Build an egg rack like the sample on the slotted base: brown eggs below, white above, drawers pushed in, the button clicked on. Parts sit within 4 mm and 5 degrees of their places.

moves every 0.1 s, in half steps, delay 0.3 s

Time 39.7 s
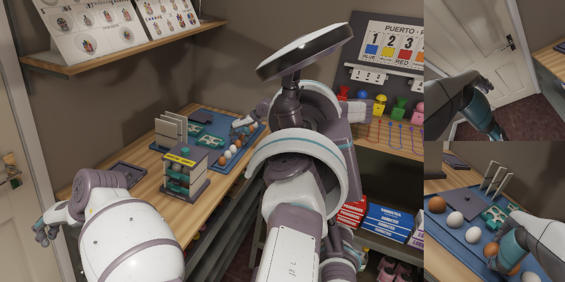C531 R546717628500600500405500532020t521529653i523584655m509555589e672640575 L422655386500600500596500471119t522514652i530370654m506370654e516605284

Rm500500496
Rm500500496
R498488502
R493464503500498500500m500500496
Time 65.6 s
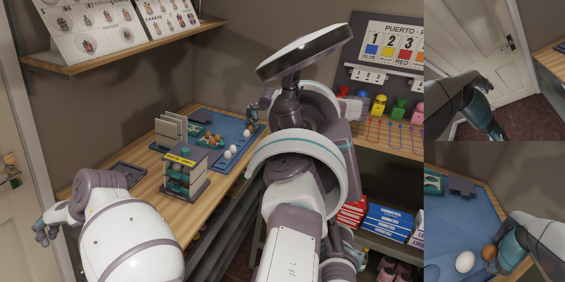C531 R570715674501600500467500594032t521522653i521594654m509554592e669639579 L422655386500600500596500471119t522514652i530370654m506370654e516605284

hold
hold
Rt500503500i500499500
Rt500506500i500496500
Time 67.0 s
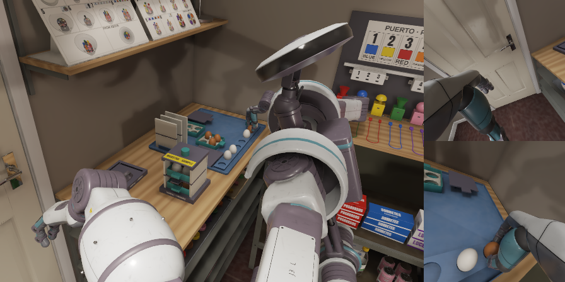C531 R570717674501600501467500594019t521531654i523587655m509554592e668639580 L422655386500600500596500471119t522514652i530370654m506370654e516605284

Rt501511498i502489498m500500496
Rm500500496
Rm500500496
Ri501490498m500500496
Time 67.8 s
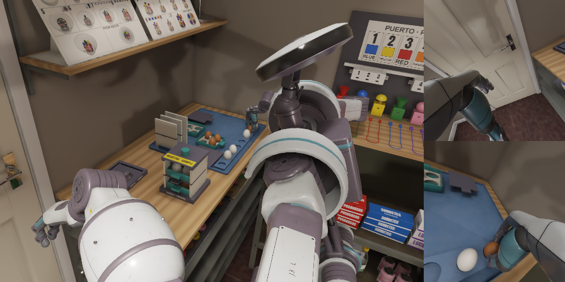C531 R570717674501600501467500594018t522532653i523586655m509554584e668639580 L422655386500600500596500471119t522514652i530370654m506370654e516605284

R465436482m500501498
R436442465
R414462454e473492531
R403482449500500500500e462488541
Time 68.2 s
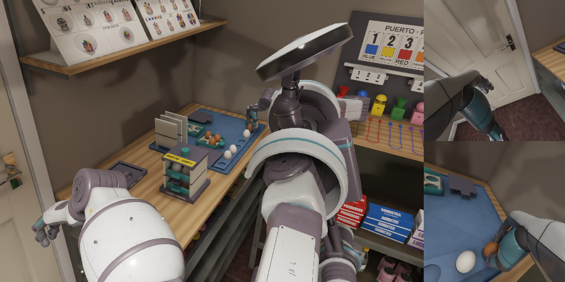C531 R568710673500600501467500595017t522532653i523586655m509554580e669638580 L422654386500600500596500471119t522514652i530370654m506370654e516605284

R401494447e455488545
R399498446e448486550
R401496447
R401496447
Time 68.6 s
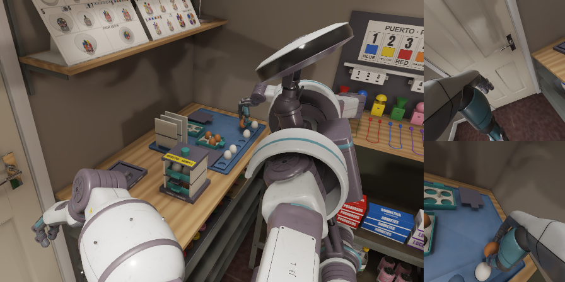C531 R551703663500600501467499595018t522532653i523586655m509555579e661636587 L422655386500600500596500471119t522514652i530370654m506370654e516605284

R402496445
R400496445e424466557
R401496447e415460557
R403498447e412456554
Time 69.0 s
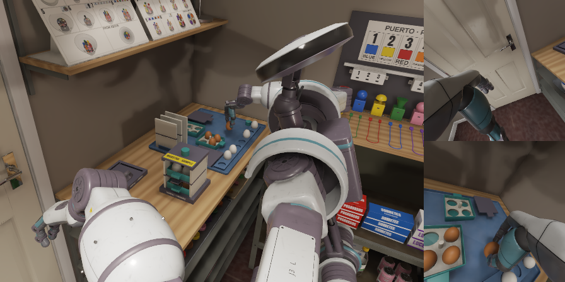C531 R527702650500600501467499595018t522532653i523586655m509555579e648633598 L422655386500600500596500471119t522514652i530370654m506370654e516605284

R411498451e411456548
R422498456e417452541
R442498468
R462500479500500502500
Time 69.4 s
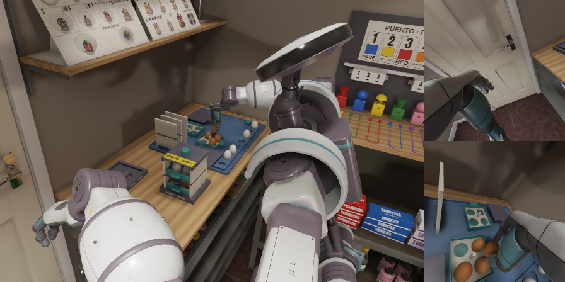C531 R510702641500600501467499595018t522532653i523586655m509555579e630624609 L422655386500600500596500471119t522514652i530370654m506370654e516605284

R482500490
hold
hold
hold
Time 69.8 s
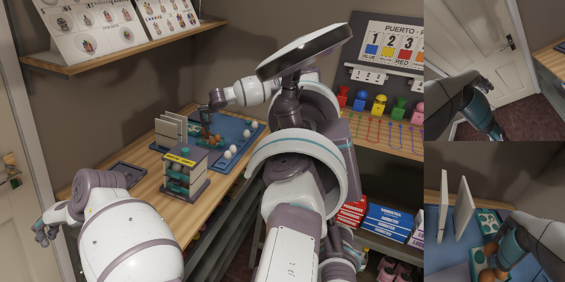C531 R498702635500600501468499595018t522532653i523586655m509555579e620618614 L422655386500600500596500471119t522514652i530370654m506370654e516605284

R500518500
R500536500
R500546500498500498500
R500546502
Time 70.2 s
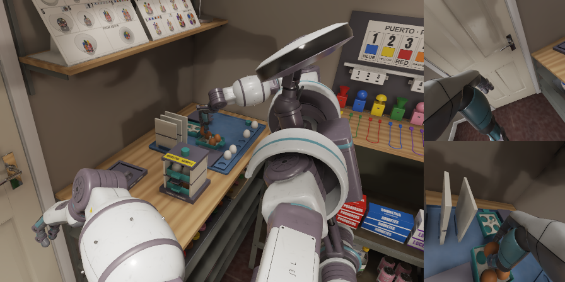C531 R498702635500600501467499595018t522532653i523586655m509555579e620618614 L422655386500600500596500471119t522514652i530370654m506370654e516605284

R500542502500500500500
R500534498
R502524498
R502518500
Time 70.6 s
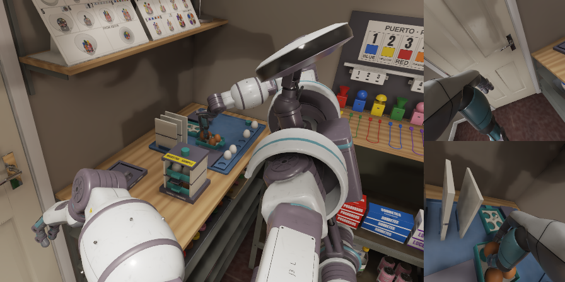C531 R498711635501600500468500595018t522532653i523586655m509555579e615616615 L422655386500600500596500471119t522514652i530370654m506370654e516605284

hold
Rt501508498i501492498m500501500
Rt500503500i500497500
Rt500499500i500501500m500499500
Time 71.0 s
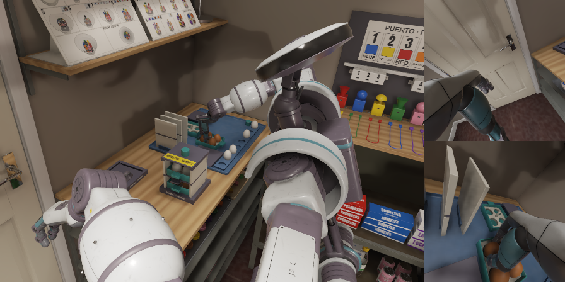C531 R498716635500600501467500595018t522532653i523586655m509555579e613615616 L422655386500600500596500471119t522514652i530370654m506370654e516605284

Rm500499500
Rt500499500i500501500
R500502500t500499500i500501500
Rt500498500i500502500
hold
R500496500
R500474500m500500501
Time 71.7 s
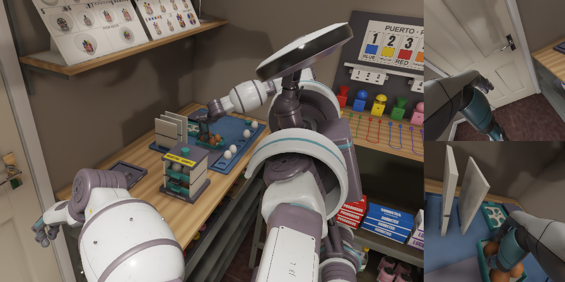C531 R498716635500600500467500595022t521529654i522589655m509554579e613615616 L422655386500600500596500471119t522514652i530370654m506370654e516605284

R503450503t501497500i500501500m500500504
R530442511500498500500t500494500i499504500m500500507
R563454520t500494500i499505500m500499509e596546464
R589474532500498500500m500500508
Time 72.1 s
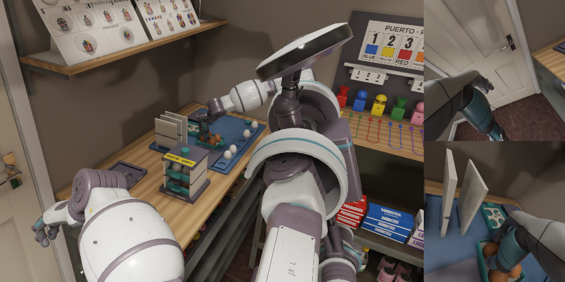C531 R498711635500600501467499595024t521528654i522590655m509554580e616617615 L422655386500600500596500471119t522514652i530370654m506370654e516605284

R602490537500496500500m500500506
R604500540500496500500m500501504e609556434
R604502540500496500500e601542433
R604504540500496500500e593528433
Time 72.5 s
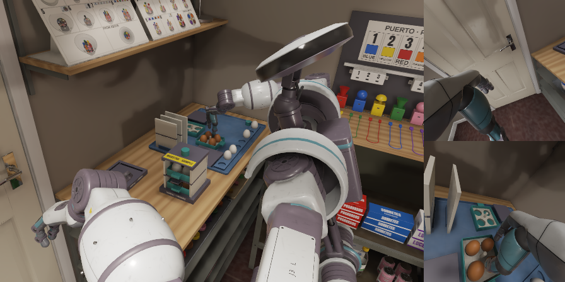C531 R515704641500600501465500594031t521522654i522594655m509554591e638628605 L422655386500600500596500471119t522514652i530370654m506370654e516605284

R606504538500496500500e581522434
R604504538e576514435
R602506539500496500500
R594506536
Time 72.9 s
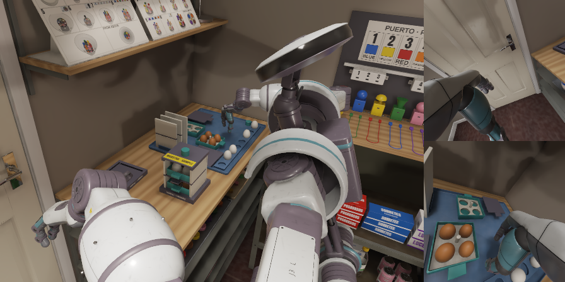C531 R536705649500600500462500593032t521522654i522594655m509554593e657635591 L422655386500600500596500471119t522514652i530370654m506370654e516605284

R583504533500498498500
R560504524500498498500
R538502515
R519502506
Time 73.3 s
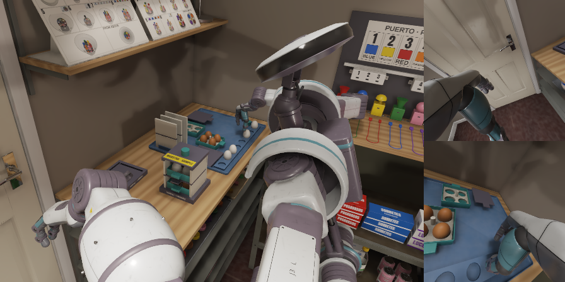C531 R556706656500600500460500592032t521522654i522594655m509554593e669637580 L422655386500600500596500471119t522514652i530370654m506370654e516605284

hold
hold
R500516500e500498502
R502532500
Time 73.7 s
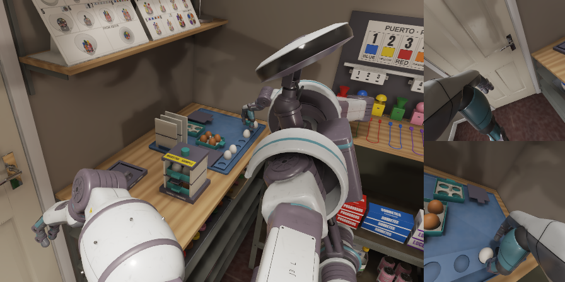C531 R561706658501600500460500591032t521522654i522594655m509554593e672637577 L422655386500600500596500471119t522514652i530370654m506370654e516605284

R502540500
R502536500502500502500
R502532500
R500526500e498502502
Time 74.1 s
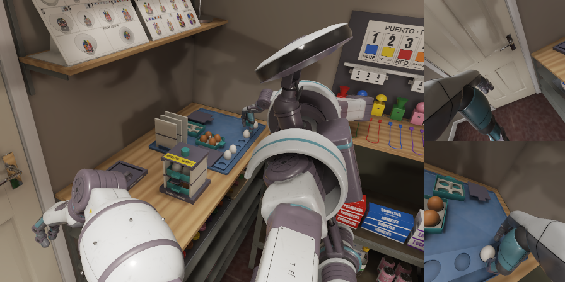C531 R562711658501600500460500591032t521522654i522594655m509554593e671638577 L422655386500600500596500471119t522514652i530370654m506370654e516605284

Re497498503
R500504500
hold
R500500500t500503500i500498500
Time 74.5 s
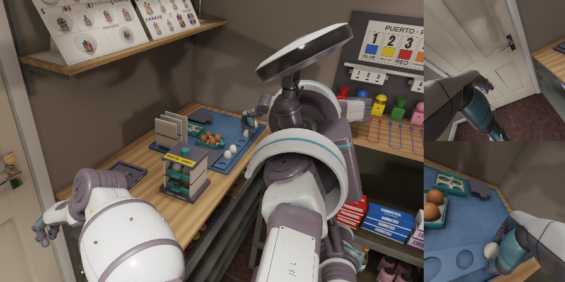C531 R562717658500600501460499591032t521522654i522594655m509554593e671639577 L422654386500600500596500471119t522514652i530370654m506370654e516605284

Rt500506500i500495500
hold
Rt500505500i501495500
Rt500505500i501495500
Ri501495500
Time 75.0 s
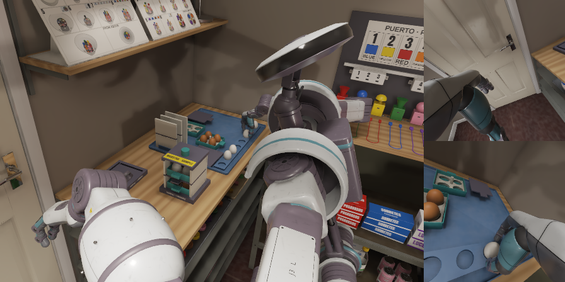C531 R562717659500600501460499591027t521526654i522591655m509554593e671639577 L422655386500600500596500471119t522514652i530370654m506370654e516605284

Rt500505500i500495500
Rt500502499i500499499
Rt500505499i500495499m500500499
Rt501509498i501491498m500499496
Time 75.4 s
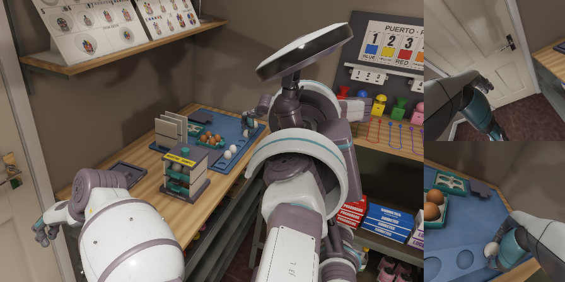C531 R562717659500600501460499591020t521531654i523586655m509554593e671639577 L422655386500600500596500471119t522514652i530370654m506370654e516605284

Rt500511497i501490498
Ri502490498m500500496
Rm500500496
Rt501510498m500500496
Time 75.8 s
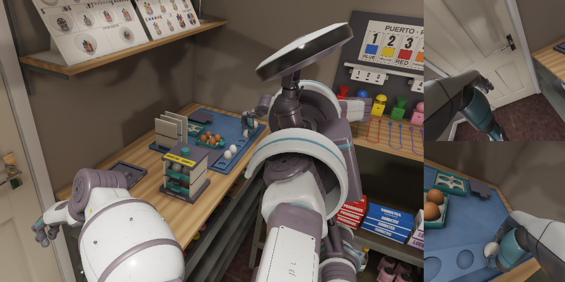C531 R562717659500600501460499591017t522532653i522585654m509554589e671639577 L422655386500600500596500471119t522514652i530370654m506370654e516605284

Rm500500496
R498496500
R492476500i501490498m500500496
R479458501
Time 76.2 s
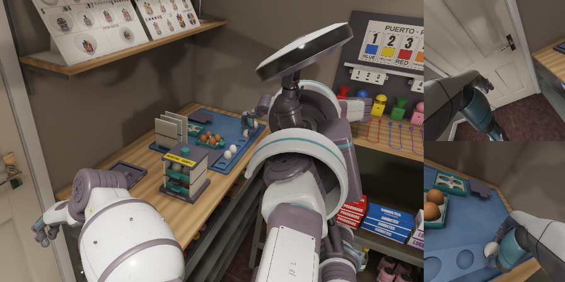C531 R562717659500600501460499591017t521532653i523586655m509554585e671639577 L422655386500600500596500471119t522514652i530370654m506370654e516605284

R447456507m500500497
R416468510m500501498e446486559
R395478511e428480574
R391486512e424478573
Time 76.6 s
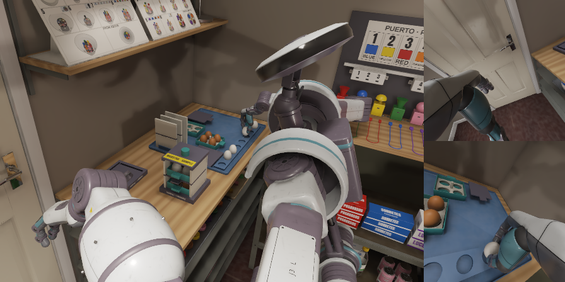C531 R554709659499600501460499591017t521532653i523585655m509554580e669638580 L422654385500600500596500471119t522514652i530370654m506370654e516605284

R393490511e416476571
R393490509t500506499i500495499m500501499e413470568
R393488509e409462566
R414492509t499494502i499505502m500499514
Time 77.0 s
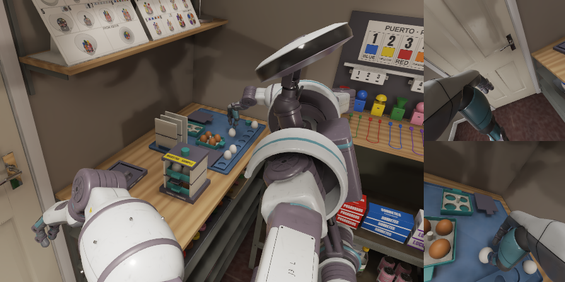C531 R535707661500600501460500592005t522541651i524576653m509555579e653634595 L422655386500600500596500471119t522514652i530370654m506370654e516605284

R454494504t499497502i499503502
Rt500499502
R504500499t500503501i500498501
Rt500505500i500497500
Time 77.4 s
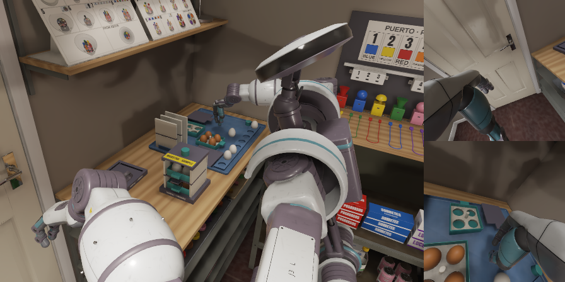C531 R517705663500600501460499591007t521539652i523579654m509554590e638627605 L421655386500600500596500471119t522514652i530370654m506370654e516605284

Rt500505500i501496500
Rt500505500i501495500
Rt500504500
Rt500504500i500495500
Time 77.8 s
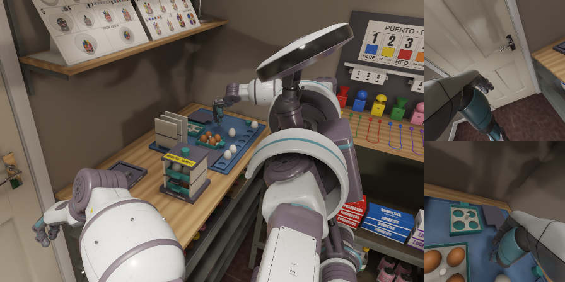C531 R518705663500600501460499591001t521544653i524576655m509554593e638627605 L422654386500600500596500471119t522514652i530370654m506370654e516605284

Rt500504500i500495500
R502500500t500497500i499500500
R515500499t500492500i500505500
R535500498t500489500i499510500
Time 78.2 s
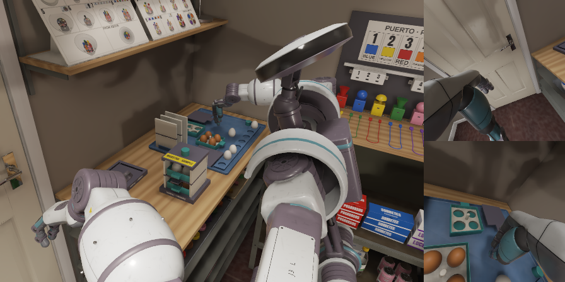C531 R518705663500600501460499591000t522549653i524570655m509554593e638627605 L422655386500600500596500471119t522514652i530370654m506370654e516605284

R561500495t500488500i499511500
R577498493t500488500i499511500e565524455
R579500493t500488500i499511500e564522453
R567504495498500500500t500489500i498511500
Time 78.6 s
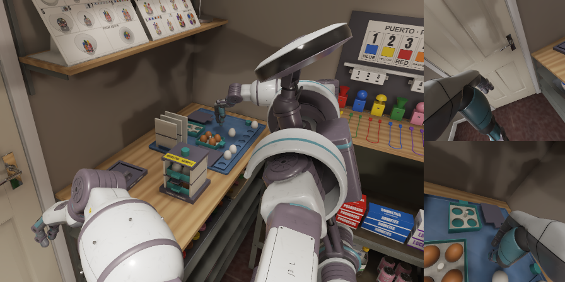C531 R524705662500600501460499591008t522538653i524578655m509554593e644631601 L421655386500600500596500471119t522514652i530370654m506370654e516605284

R546508496t500491500i499509500
R527514498i499505500
R512510501
hold
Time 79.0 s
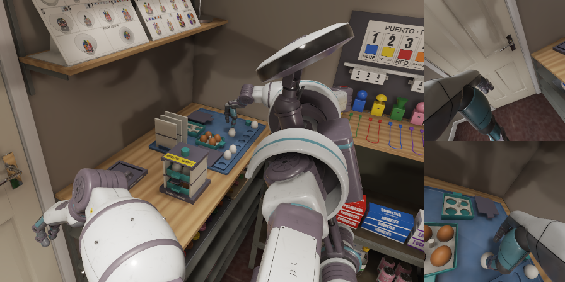C531 R539705661500600500460499591028t521525653i522592655m509554593e656635592 L422654386500600500596500471119t522514652i530370654m506370654e516605284

hold
hold
R500516498
R500532498
R502540500
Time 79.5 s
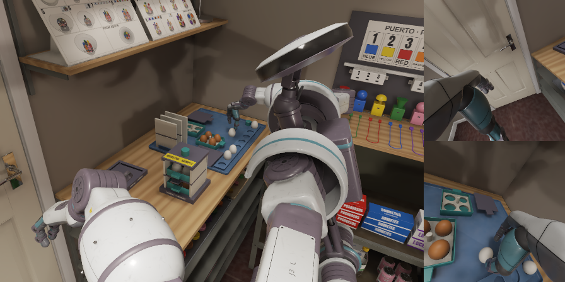C531 R540707661500600500460500591032t521522653i522594655m509554593e657635592 L422655386500600500596500471119t522514652i530370654m506370654e516605284

R500536500e497498503
R500532500e497498503
R500524498e498502502
R500512500e498500502
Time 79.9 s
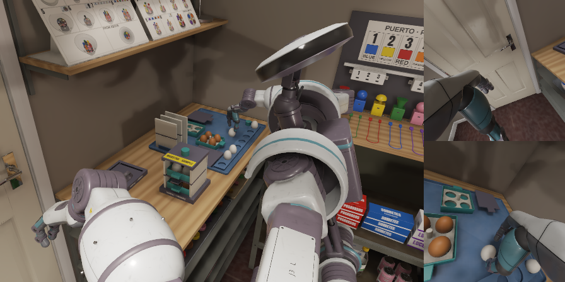C531 R540714661500600500460500591032t521522653i522594655m509554593e656636592 L422655386500600500596500471119t522514652i530370654m506370654e516605284

hold
R500502500
hold
Rt500506500i500495500
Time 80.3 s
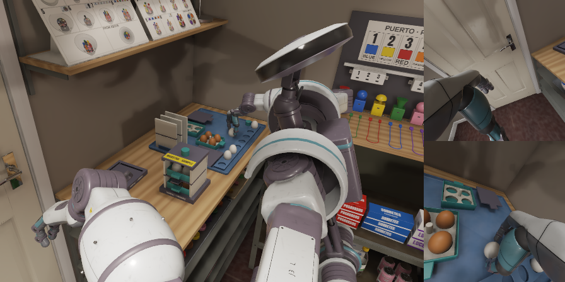C531 R540717661500600500460500592032t521522653i522594655m509554593e655636593 L422654386500600500596500471119t522514652i530370654m506370654e516605284

Rt500507500i501493500
Ri501493500
Rt500505500i501493500
Rt500504500i501493500
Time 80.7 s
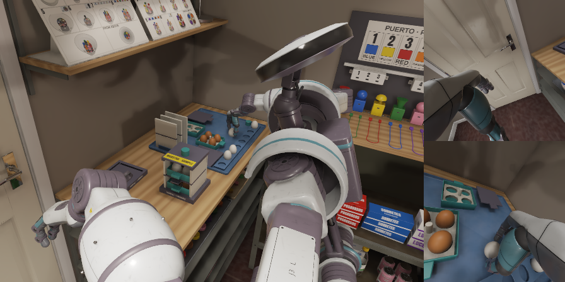C531 R540717661500600500460500592028t521525653i522591655m509554593e655636593 L422655386500600500596500471119t522514652i530370654m506370654e516605284

Rt500500499i500498500
Rt500504499i500495499m500500499
Rt501508498i501491497m500499496
Rt501511498i502489497
